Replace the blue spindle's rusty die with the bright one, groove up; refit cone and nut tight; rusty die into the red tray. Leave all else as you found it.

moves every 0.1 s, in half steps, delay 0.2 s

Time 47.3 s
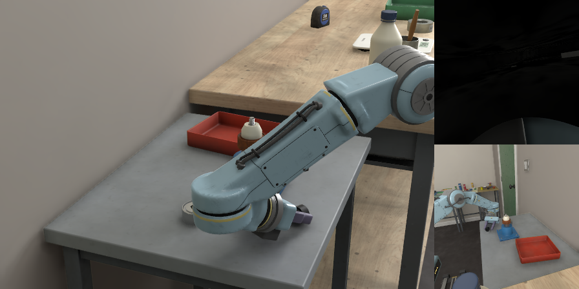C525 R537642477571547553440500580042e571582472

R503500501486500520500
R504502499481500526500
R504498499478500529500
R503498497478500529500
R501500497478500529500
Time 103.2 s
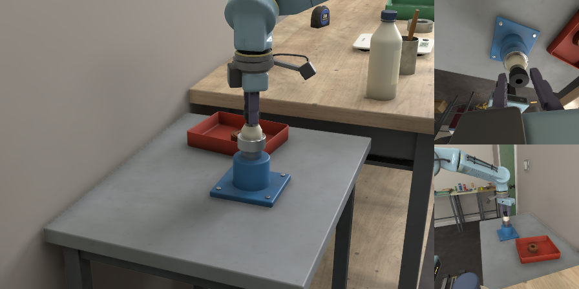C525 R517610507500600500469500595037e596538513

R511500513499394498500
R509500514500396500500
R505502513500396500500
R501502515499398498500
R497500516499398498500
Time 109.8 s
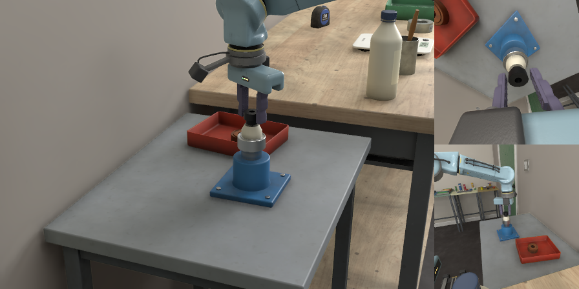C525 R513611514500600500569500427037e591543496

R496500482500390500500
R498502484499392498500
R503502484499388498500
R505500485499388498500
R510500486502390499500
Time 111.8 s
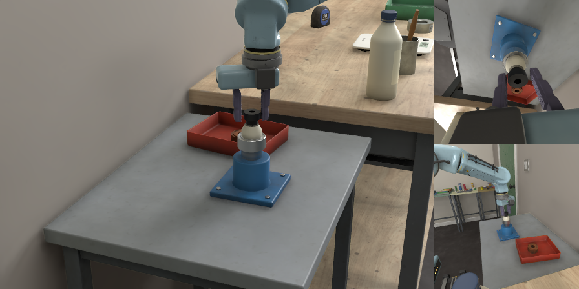C525 R520611512500600500402500482037e598539523

R490500508499422498500
R491500505500446500500
R496500501500474500500
hold
hold
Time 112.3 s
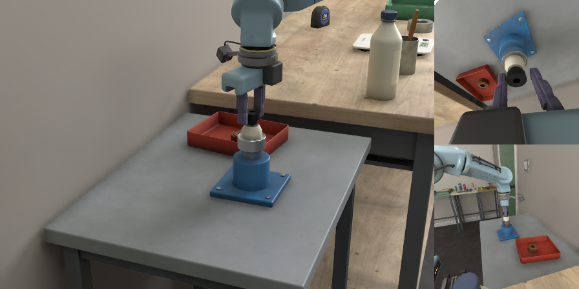C525 R518610514500600500437500422037e597542529

R500500500500500500500
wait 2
R500500500500500500488
R499500498500504500500
R501500496500524500500
R504500492500550500500
R505500490500574500500
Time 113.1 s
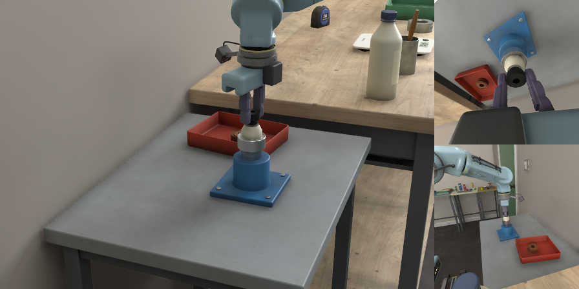C525 R519610514500600500432500427029e597542528

R504500488501592502494
R502500487501600502500e504490482
R500500487499602503500
R497500486499604503500
R495500487501604502500
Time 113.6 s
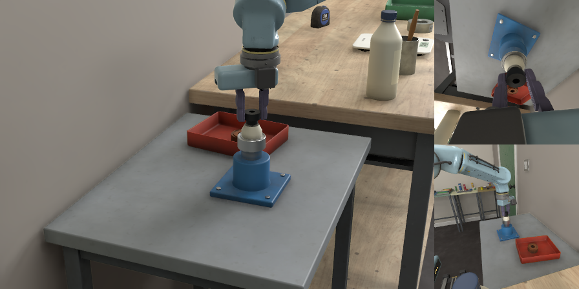C525 R520611511501600500400501503028e597539523

R493500487501606502500
R490500489501606502500
R488500489501606502500
R487500492503608503500
R485500495503608503500
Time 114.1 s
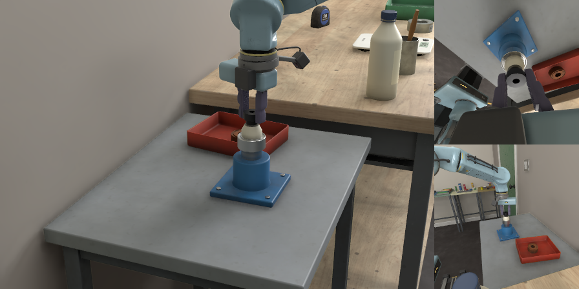C525 R518611508501600499448501585028e596539515

R485500499501606502500
R485500501501610502500
R487500505503610501500
R487498507503612501500
R488498508501612502500
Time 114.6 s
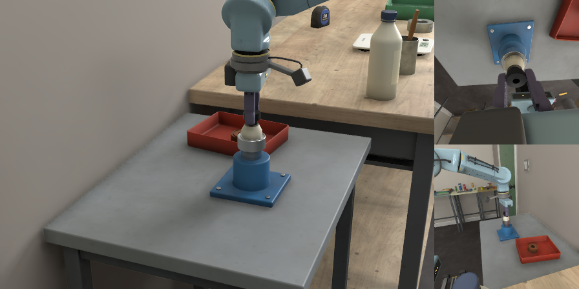C525 R515611508500600499537500593028e594540509

R491498512501610502500
R494498513501610502500
R496498514501610502500
R500498513501612502500
R503498514501610502500
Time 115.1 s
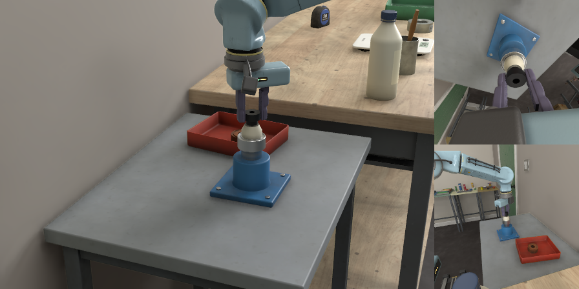C525 R513611511500600499600500503028e591542502

R507498513501610502500
R508498510501610502500
R512498509503610501500
R513498506503610501500
R512498504503606501500
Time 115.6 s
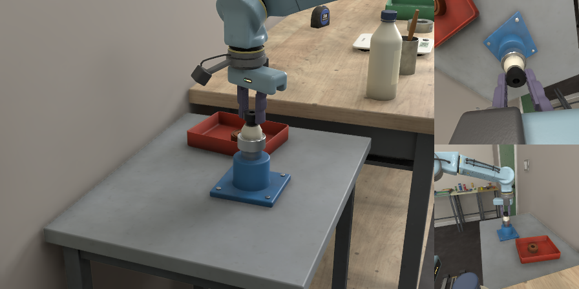C525 R514611514500600499552499415028e591543495

R511498500501586502500
R508496499501562502500
R504496499503532501500
hold
hold
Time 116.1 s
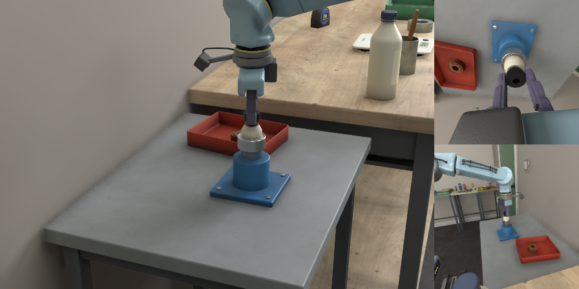C525 R516611514500600500485500401028e592543489

R500496500500500500510
R500496500500500500508
hold
hold
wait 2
R500502500500494500500
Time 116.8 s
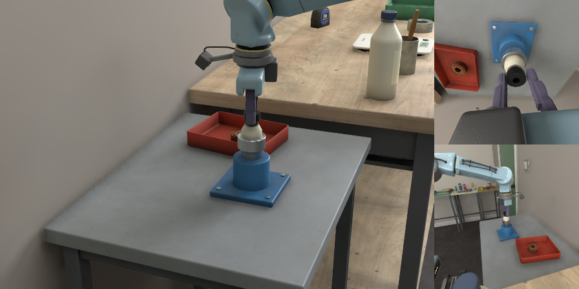C525 R516611515500600500485500401037e592543489

R497502503500472500500
R493502505502446499500
R488502502502418499500
R486500496499398498500
R485500493499390498500
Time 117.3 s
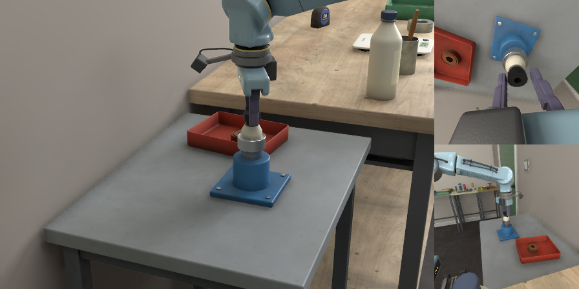C525 R515611515500600501523501403037e592543492

R486500490499392498500
R489500487499390498500
R493500486499390498500
R497500484500390500500
R500500483500390500500
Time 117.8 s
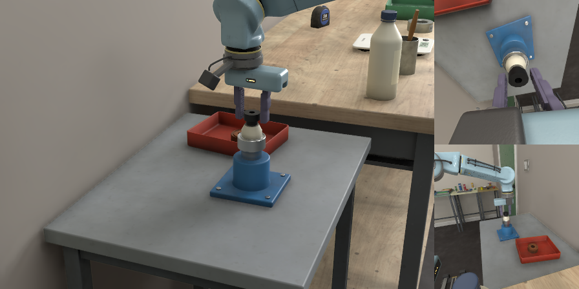C525 R512611512500600500596500472037e591543500

R503500484499390498500
R505500483501388497500
R508500487501388497500
R512500487499388498500
R514500493500390500500
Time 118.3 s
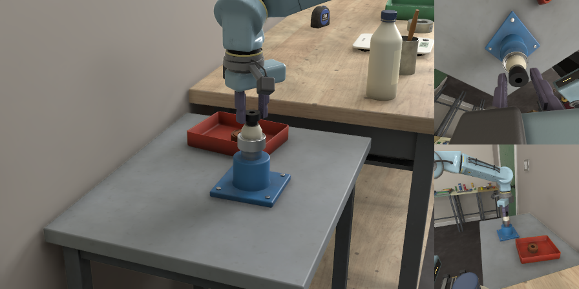C525 R513611508500600500579500562037e592542504

R515500495500390500500
R516500497499390498500
R515502501499390498500
R517500505499390498500
R515498507500392500500
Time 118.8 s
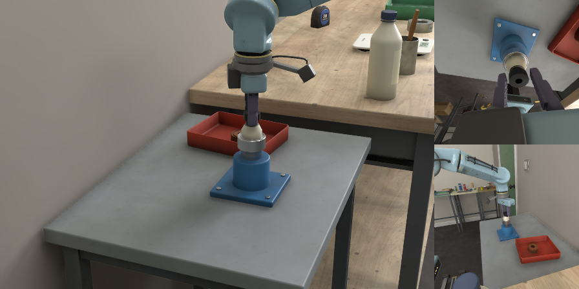C525 R517611507500600500475500597037e596539512

R514500510500392500500
R511500513499394498500
R507502514499396498500
R503502516500398500500
R501500515500398500500e502508535
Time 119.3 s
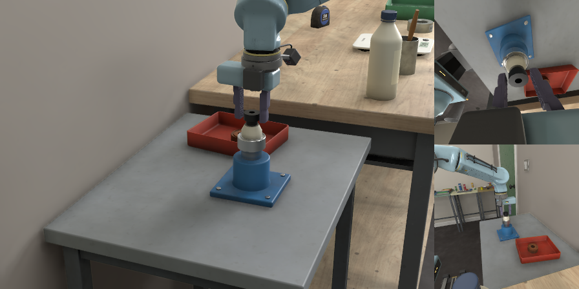C525 R520611509500600500408500539037e598538518

R497500516499398498500
R495500517499400498500
R493500511500404500500
R492500507500422500500
R493500505500446500500
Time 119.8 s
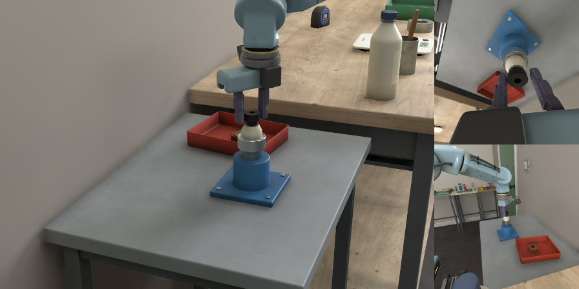C525 R520611513500600500415500447037e598540527

R496500501500474500500
hold
hold
R499500498500502500463
hold
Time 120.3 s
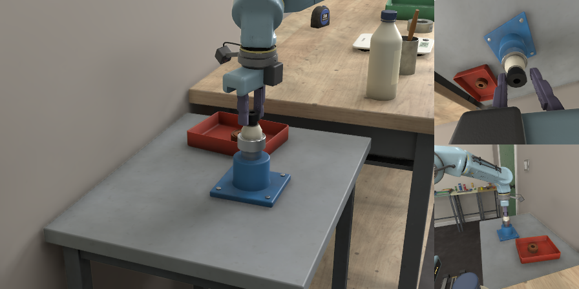C525 R519611514500600500438500422037e597542529

R499500498
R499500498500504500500
R501500497500522500500
R502500495500546500500
R504500492500574500500
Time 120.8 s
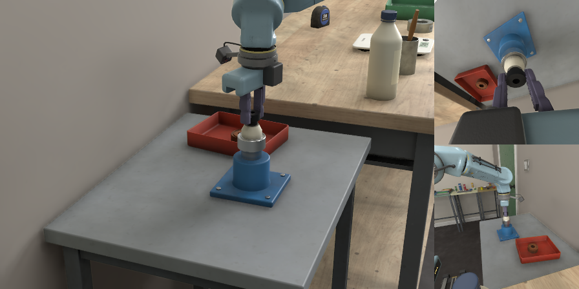C525 R519611514500600500432500427028e597542529

R505500490500592500500
R502500489500600500500
R500500487501602502500
R498500488501602502500
R495500487501604502500
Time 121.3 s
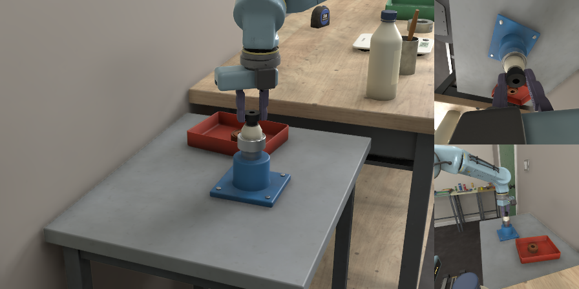C525 R520611511501600500400501492028e597540524

R493500487501606502500
R490500491501606502500
R488500491501606504500
R487500494503608503500
R488500496503606501500
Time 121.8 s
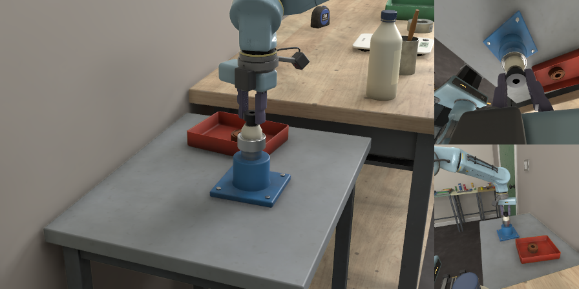C525 R518611508501600499447501585028e596539515

R487500498503608501500
R485500501503610501500
R487500505503612501500
R489500506503608501500
R490500508503612501500
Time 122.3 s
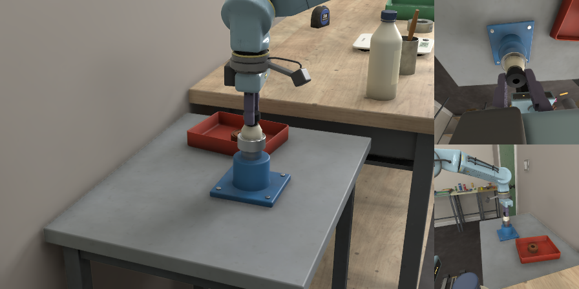C525 R514611508500600499546501589028e594540508

R493500511503612501500
R496500512503612501500
R498498511501612502500
R500498513501610502500e497504486
R502498512501604502500
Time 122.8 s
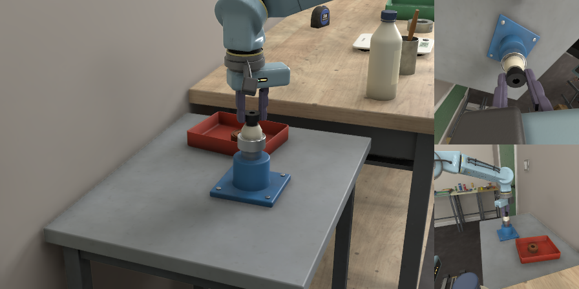C525 R513611510500600500599500514028e592542502

R503498509501594502500
R505498507501576502500
R504498505501560502500
R503498503501546502500
R503498501501536502500
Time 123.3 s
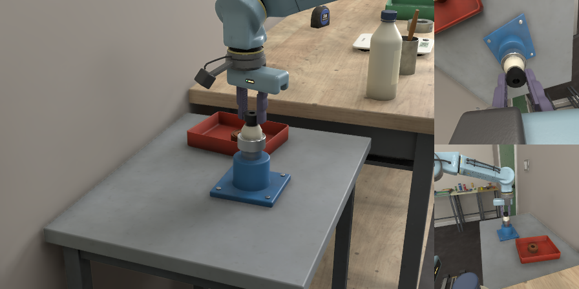C525 R514611513501600500572499430028e591543497

R503498501501528502500
R503498501501524502500
R503498501501518502500
hold
hold
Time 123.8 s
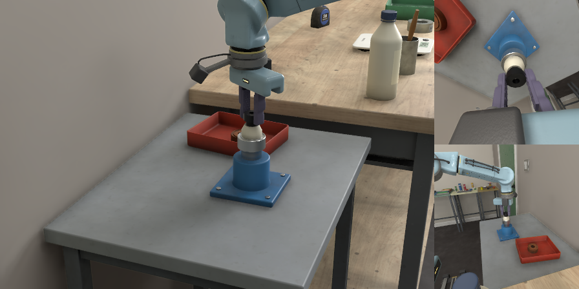C525 R514612514500600500554500416028e592543496

R502498499500504500513
hold
hold
hold
hold
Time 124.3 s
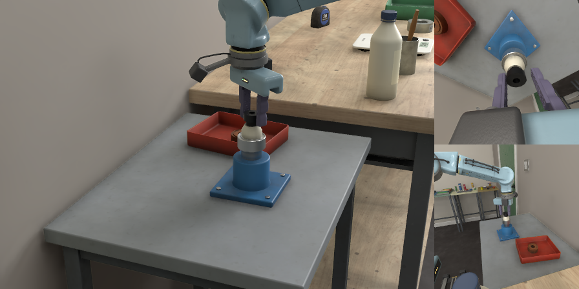C525 R514611514500600500552500414042e592543496

R500496500
R499492503
R498480505
R499466504502500499530
R503452503
R506440500500500500500
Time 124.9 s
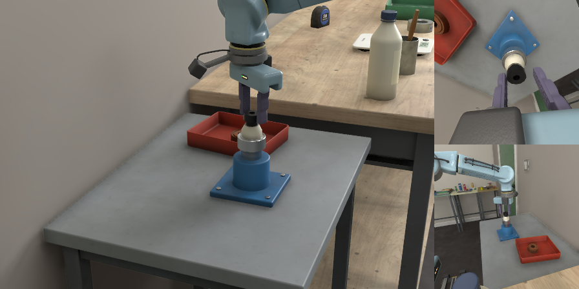C525 R514608515500600500552500414042e592542496

R516436498
R527440497
R528452496
R527466497
R518482498
